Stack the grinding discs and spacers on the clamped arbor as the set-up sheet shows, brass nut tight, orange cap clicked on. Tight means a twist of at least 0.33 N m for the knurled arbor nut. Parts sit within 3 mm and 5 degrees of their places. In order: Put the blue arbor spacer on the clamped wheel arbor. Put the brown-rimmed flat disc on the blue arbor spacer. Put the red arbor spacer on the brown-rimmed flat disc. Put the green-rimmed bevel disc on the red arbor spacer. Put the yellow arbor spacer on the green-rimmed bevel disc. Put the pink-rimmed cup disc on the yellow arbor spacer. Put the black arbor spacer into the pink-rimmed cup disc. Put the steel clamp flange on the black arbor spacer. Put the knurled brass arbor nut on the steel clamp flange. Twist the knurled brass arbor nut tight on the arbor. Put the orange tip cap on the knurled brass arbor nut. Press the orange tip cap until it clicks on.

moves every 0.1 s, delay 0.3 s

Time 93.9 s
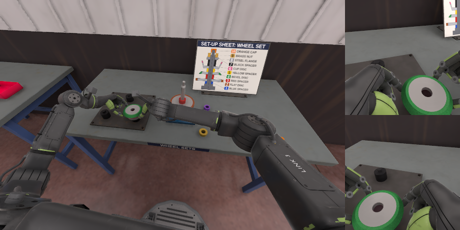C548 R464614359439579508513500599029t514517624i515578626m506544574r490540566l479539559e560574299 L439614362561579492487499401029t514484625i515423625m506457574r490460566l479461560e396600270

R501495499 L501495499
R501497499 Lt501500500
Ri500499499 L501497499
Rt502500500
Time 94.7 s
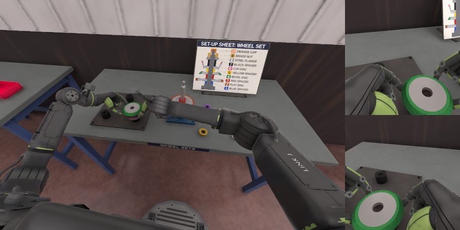C548 R464612359439579508513500599029t515516624i515577625m506544574r490540566l479539559e561572299 L439611362561579492487499401029t515484624i515423625m506457574r490460566l479461560e395599271

R500491499i500500501 L501491498
R500488499 L502488498
R500483498 L503483499i500501500
R501479498t501501500 L504479499
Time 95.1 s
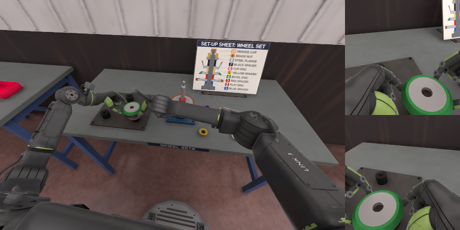C548 R464610359439579508513500599029t515516624i515577625m506544574r490540566l479539559e561571299 L439610362561579492487499401029t515484625i515422625m506457574r490460566l479461560e395599271

R503474499e502477505 L505475499i501501500
R506472500i501499500e505472505 L507472499i501501500
R509470500e505476504 L509470500t501499499
R511471500 L511471500
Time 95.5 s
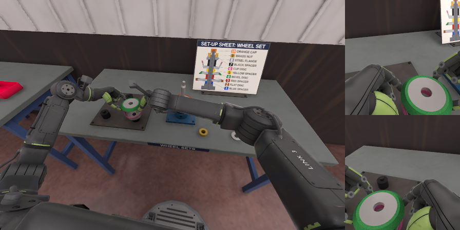C548 R464601359439579508513500599030t515516624i515578626m506544574r490540566l479539559e562565301 L440601362561579492487499401029t515484625i514422625m506457574r490460566l479461560e394595274

R513472500t500501500 L514472501
R515473501 L516473501
R518475501500500499500 L518474501i501502500
R519475501 L519476501
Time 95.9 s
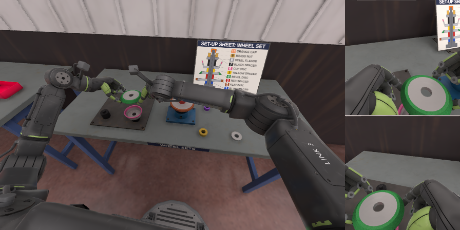C548 R468589359439578508513500599030t515516624i515578626m506544574r490540566l479539559e566556302 L445589362561579492487499401029t515484624i515422625m506457574r490460566l479461560e394591280

R521477501 L521477501
R522479502i500499499 L522478502
R524481502 L524481502i500501500
R525483502i500499499 L526483502t501500501
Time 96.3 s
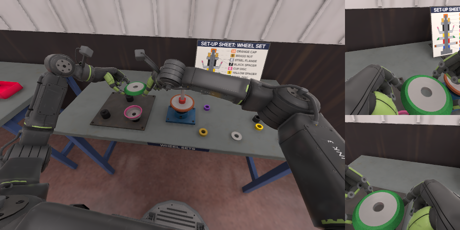C548 R476579360439579508513500599029t515516624i515578626m506544574r490540566l479539559e573550301 L453579363561579492487499401029t515484624i515423625m506457574r490460566l479461560e397587287

R527486502i500499500 L527486502501500500500
R528487502e519501494 L528488502
R528490502e518506494 L529490502
R529493503e519504493 L529492502t501499500i500499500e509498508
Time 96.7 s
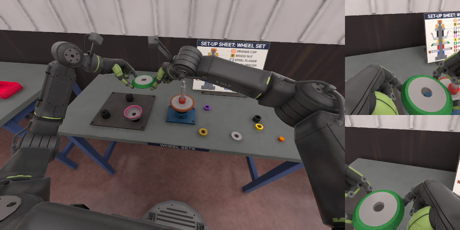C548 R485573362439579508513500599029t515516624i515577625m506544574r490540566l479539559e579547299 L462572365561579492487499401029t515484624i515423625m506457574r490460566l479461560e401585293

R530495503e520500492 L530494503e516496513
R530497502t501501500 L530496503
R530497503 L530497502
R529498503i501499501 L530498502t501499499
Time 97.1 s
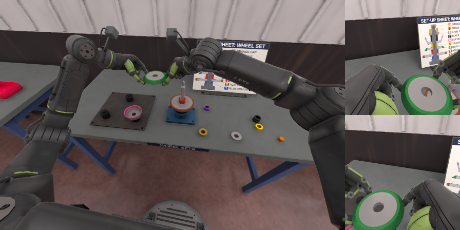C548 R498569363439579508513500599029t515516624i515577625m506544574r490540566l479539559e587548296 L474569366561579492487500401029t515484625i515423625m506457574r490460566l479461560e407583299

R529500502 L530500503i500501500
R529501502 L530501503
R527502502 L528502502t501499500
R524502502 L525501501
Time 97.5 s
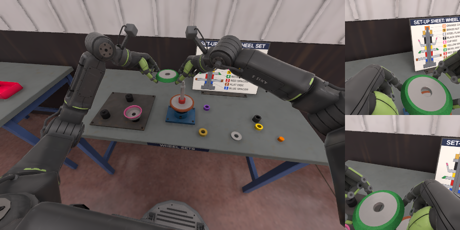C548 R510569365439579508513500599029t515516624i515577626m506544574r490540566l479539559e596548292 L487569368561579492487500401029t515484624i515422625m506457574r490460566l479461560e415583305

R519501501 L520502501
R515501501 L515501500
R510501500 L510500500
R506500500i500499499 L507499500
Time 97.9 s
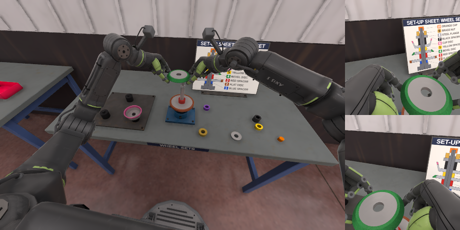C548 R522570366439579508513500599029t515516624i515577626m506544574r490540566l479539559e603550287 L499570370561579492487500401029t515484624i515423625m506457574r490460566l479461560e424583309

R503499499
R501499499t501500500 L501499499
hold
hold
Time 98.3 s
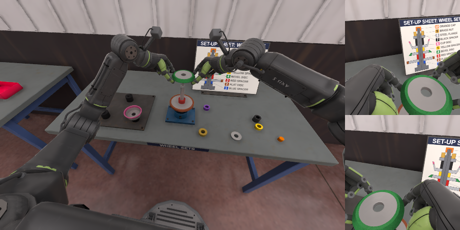C548 R526571367439579508513500599029t515516624i515577625m506544574r490540566l479539559e605551286 L502571370561579492487500401029t515484624i515423625m506457574r490460566l479461560e427583309

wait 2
L499499498
R499499498i500500501
hold
Lt501499501
hold
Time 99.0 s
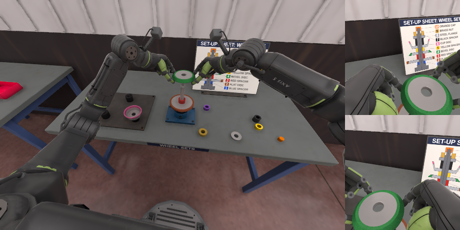C548 R525571367439579508513500599029t515516624i515577625m506544574r490540566l479539559e605551286 L502571370561579492487500401029t515484624i515423625m506457574r490460566l479461560e427583309

Ri500500499
R500501499 L500501499
R500505499 L501505499
R500508499 L501509499
R500509499i500499500 L501510499t501500499
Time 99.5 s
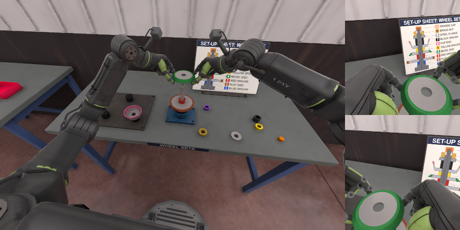C548 R525571367439579508513500599029t515516624i515577625m506544574r490540566l479539559e605551286 L502571370561579492487500401029t515483625i515423625m506457574r490460566l479461560e427583309

R500509499 L500510499
R500509499 L500508499
R500509499 L500508499
R500508499 L500508499t500499500
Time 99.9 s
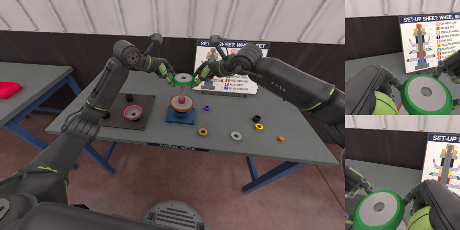C548 R525575367439579508513500599029t515516624i515578625m506544574r490540566l479539559e605553286 L502575370561579492487500401029t515483625i515423625m506457574r490460566l479461560e426585308

R500508499 L500508498
R500508499t501501501i501499501 L500508498i501501500
R500508498 L500509499
R500508499 L500508499
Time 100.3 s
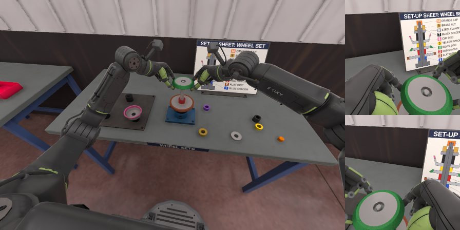C548 R526579367439579508513500599029t515516624i515577625m506544574r490540566l479539559e606555285 L502580370561579492487500401029t515483624i515423625m506457574r490460566l479461560e426588307

R500511499t501501500 L501511499t501500500
R499516499 L501516498
R499521498t501501499i500499499 L500521498
R499524499 L500524499
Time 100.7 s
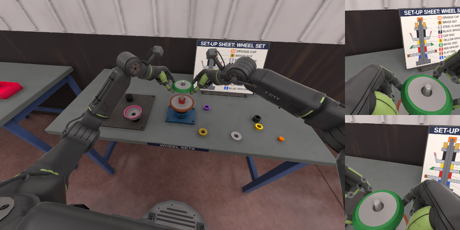C548 R526584367439579508513500599029t515516625i515577626m506544574r490540566l479539559e606557285 L502584370561579492487500401029t515483624i515423625m506457574r490460566l479461560e425590305

R500525499 L500524499
R500523499 L500522499
R500518499 L500518499i499500499
R500512499i500501500 L500513499
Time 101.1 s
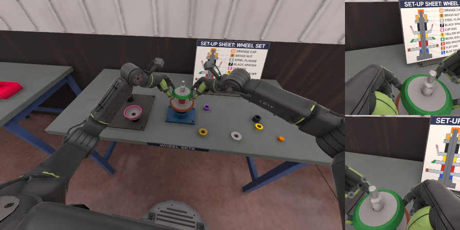C548 R526594367439579508513500599029t515516624i515577625m506544574r490540566l479539559e606562284 L502594370561579492487500401029t515483624i516423625m506457574r490460566l479461560e424594302

R500505499 L500506499
hold
R500499498t500501500 L500499498i500500501
hold
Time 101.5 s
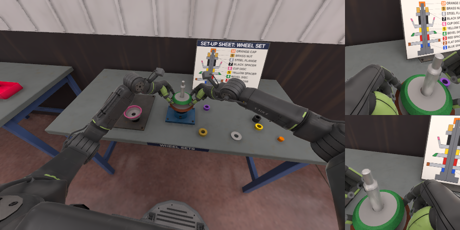C548 R526601367439579508513500599029t515516624i515577625m506544574r490540566l479539559e605566284 L502602370561579492487500401029t515484624i515423625m506457574r490460566l479461560e424598298

Lt500501500i501501501
hold
R504499499i500499501 L497499500
R510499498 L490499501
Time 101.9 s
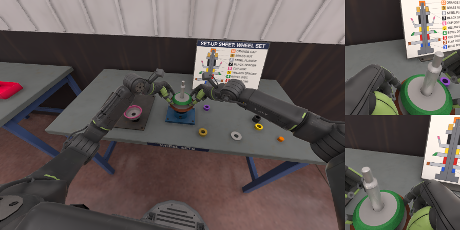C548 R526602367439579508513500599029t515517624i515578625m506544574r490540566l479539559e605566284 L502602370561579492487500401029t515484624i515422626m506457574r490460566l479461560e424598298

R518499496t501497500i500502500 L480499501t500511500i500488500
R526500494t500497500 L472498499500499500500t500523500i500476499
R534501491500503500500 L466498496500495501500t500525499i500476499
R541503488499508500500 L461497493499489502500t500518498i500483497
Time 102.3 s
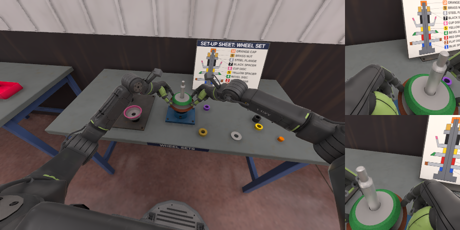C548 R528602367439579508513500599028t515517624i515577626m506544574r490540566l479539559e607566283 L499602371561579492487500401030t515485624i515423626m506457574r490460566l479461560e422598298

R546504485499513499500 L460497489499484503500i500493498
R548505483499516498500 L463497487499482503500
R547506483498517498500 L466497487499482504500
R545506484498517498500 L469497487499482504500
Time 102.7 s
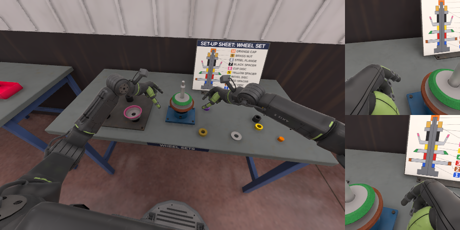C548 R545603363440579512521501598032t515514624i515580625m506544574r490540566l479539559e615566275 L483601369560580499499499400070t515511623i515396624m506457574r490460566l479461560e413598293

R543507484498518498500 L470498486499482504500
R541506484499518498500 L470498486499482503500
R540506484499518498500 L469499486499482503500
R540506485498518498500e509495482 L468501486498482504500
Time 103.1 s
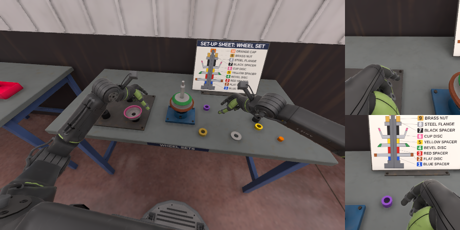C548 R565606357448581525546502589032t515514624i515580625m506544574r490540566l479539559e624566262 L468600364554583514526499404072t515513623i515394623m506457574r490460566l479461560e404598285

R540507485498518497500 L468504486498483504500
R541507484498518497500 L470507488499485503500e486496485
R543509483498517498500 L476508490499489502500
R544511483499517498500 L483507493499493502500
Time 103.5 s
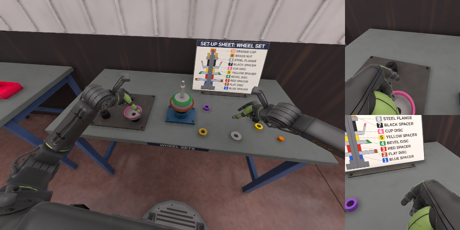C548 R586609350461584538571501571032t515514624i515580625m506544574r490540566l479539559e630565251 L452601358543586527554499416072t515513623i515394623m506457574r490460566l479461560e397597278

R542512485499515498500 L491505496
R536513487499512498500
R527511490499509499500
R517509493499505499500
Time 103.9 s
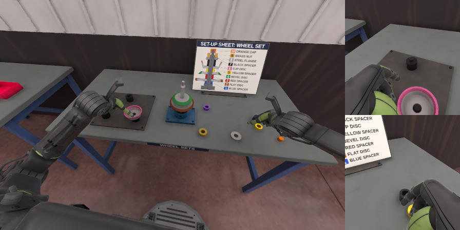C548 R605615343473586544586501551032t515514624i515580625m506544574r490540566l479539559e633564243 L445605356537588531564500423072t515513623i515394623m506457574r490460566l479461560e393596273

R508504497500502500500 L499500499
R502501498500501500500
hold
hold
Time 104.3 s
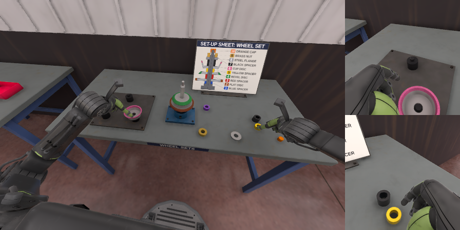C548 R614619341478586545590500543032t515514624i515580625m506544574r490540566l479539559e633564240 L444605355537588530564500423072t515513623i515394623m506457574r490460566l479461560e393596273

hold
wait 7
R502504505
R505509510
R505515513
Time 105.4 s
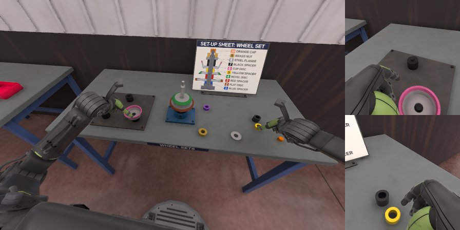C548 R614619340478586546590500543032t515514624i515580625m506544574r490540566l479539559e633564240 L444605355537588530564500423072t515513623i515394623m506457574r490460566l479461560e393596273

R504519513
R502517508
R499512503
R499505500
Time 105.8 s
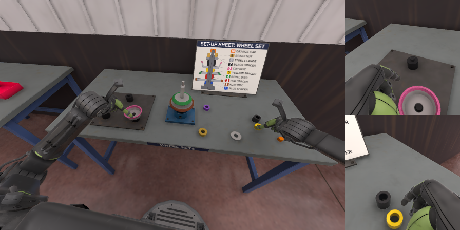C548 R616624345478586545590500543032t515514624i515580625m506544574r490540566l479539559e632568244 L444605355537588530564500423072t515513623i515394623m506457574r490460566l479461560e393596273

hold
hold
hold
hold
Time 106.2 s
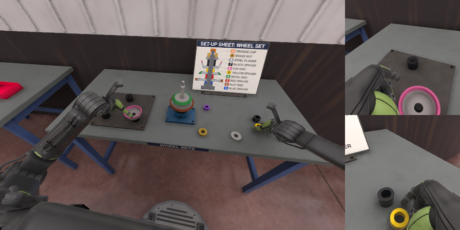C548 R616629347478586546590500543032t515514624i515580625m506544574r490540566l479539559e631569245 L444605355537588530564500423072t515513623i515394623m506457574r490460566l479461560e393596273

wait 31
Rt500510500i500491500
Rt500512500i500488500
Rt500502500i500498500
Rt500505499i500495499m500500498r500500498l500500499
Rt500505499m500500497r500500497l500500497
Rt500506499i500494499m500500497r500500497
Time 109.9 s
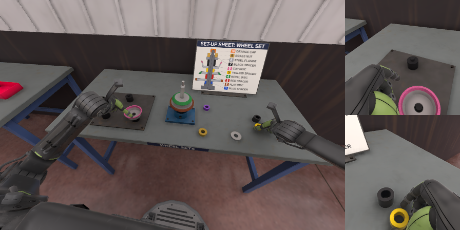C548 R616629347478586546590500543020t515523624i515571626m506544574r490540566l479539559e631569245 L444605355537588530564500423072t515513623i515394623m506457574r490460566l479461560e393596273

Rm500500497r500500497l501500498
Rm500500497r500500497l501501498
R499497499t501505499m500500497
R499492499m500500497r500501498l500501498
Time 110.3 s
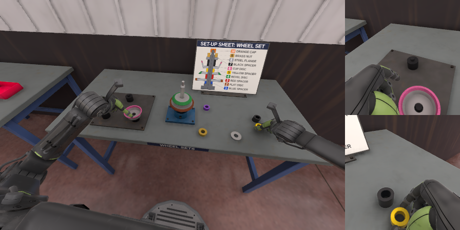C548 R616629347478586546590500543019t515523624i515571625m506544571r490540563l478539557e631569245 L444605355537588530564500423072t515513623i515394623m506457574r490460566l479461560e393596273

R498483500
R495473500500498500500
R487469501500495500500
R475471502500494500500
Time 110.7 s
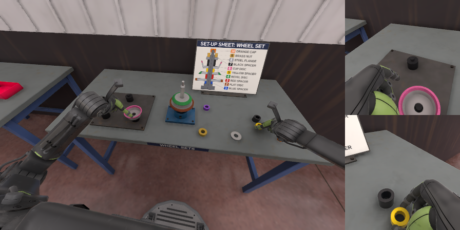C548 R616627347478586546590500543018t515524624i515571625m507544567r490541560l479541554e631569245 L444605355537588530564500423072t515513623i515394623m506457574r490460566l479461560e393596273

R463475504500493500500
R455477506500491500500e495496518
R452475508500489500500
R453473508500489500500
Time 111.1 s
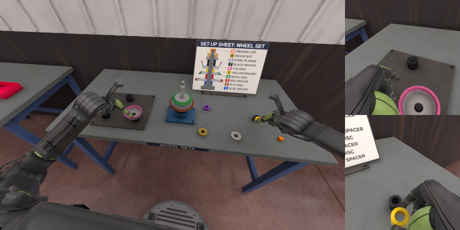C548 R608615348475586544587500549018t515524624i515571625m507544567r490541560l479541554e632566245 L444605355537588530564500423072t515513623i515394623m506457574r490460566l479461560e393596273

R455471509500489500500
R456470509500488500500
R456469509500488500500
R457468509500488500500t499504499i501495499r500501499
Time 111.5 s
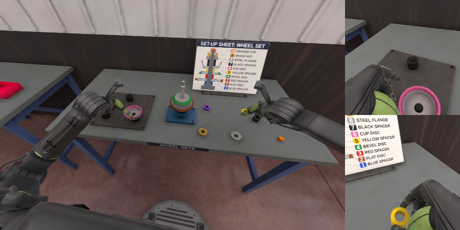C548 R587604351469586539579500562018t515524624i515571625m507544567r490541560l479541554e629564254 L444605355537588530564500423072t515513623i515394623m506457574r490460566l479461560e393596273

R458468509500488500500
R457468509501488500500
R457468509501489500500
R457469509500489501500
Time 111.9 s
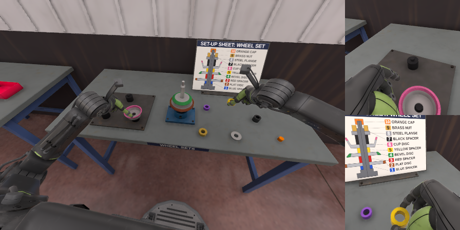C548 R568591355462587533566500575019t515524624i515571625m507544567r490542559l479541554e624561265 L444605355537588530564500423072t515513623i515394623m506457574r490460566l479461560e393596273

R456470509500489501500
R455471509500490500500
R456473509500492500500t501505500
R461478508501493500500
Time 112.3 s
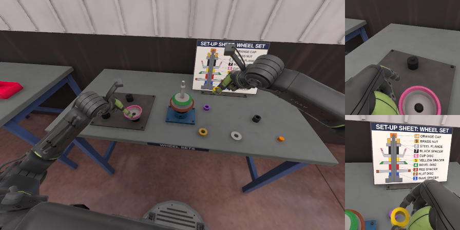C548 R546576360456586525551500586019t514523624i515570625m507544567r490542559l479541554e613555280 L444605355537588530564500423072t515513623i515394623m506457574r490460566l479461560e393596273

R469485506501495500500
R478491503500497500500
R488496501
R496498500
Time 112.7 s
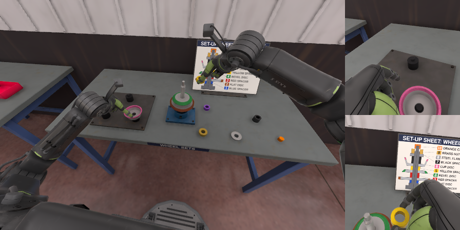C548 R530568364454587521542500591019t514523624i515570625m507544567r490542559l479541554e604550288 L445605355537588530564500423072t515513623i515394623m506457574r490460566l479461560e393596272

R500499499501500501500
hold
L501498499
hold
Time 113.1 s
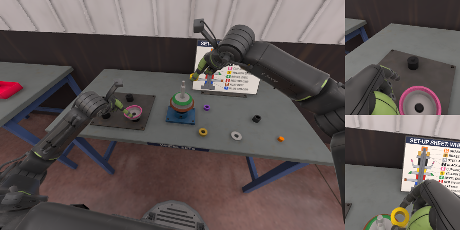C548 R525566365454587520540500592019t514523624i515570625m507544567r490542559l479541554e599548291 L445605355537588530564500423072t515513623i515394623m506457574r490460566l479461560e393596272

hold
R502499499
L501499499
hold
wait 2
